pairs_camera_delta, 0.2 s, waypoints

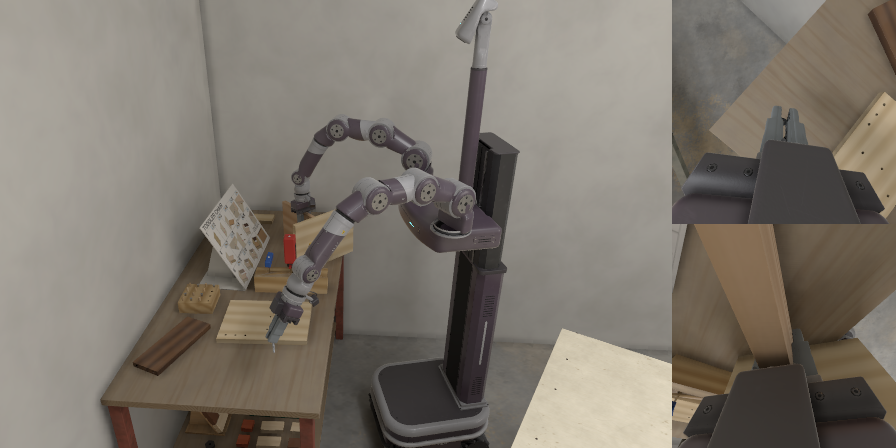R -132 10 2244, 5 91 40, 77 -29 57, 22. L -181 322 1513, -45 88 18, -46 -40 80, 8. Base. Camera 1908, 0 -89 -45

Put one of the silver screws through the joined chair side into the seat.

R: position x=+0 y=-4 z=-2 rotation rx=+0.0 ry=+0.0 rz=-0.1 grip=-22 | L: position x=+0 y=+0 z=+0 grip=-8 | base forward=+0 left=+0 turn_left=+0.0
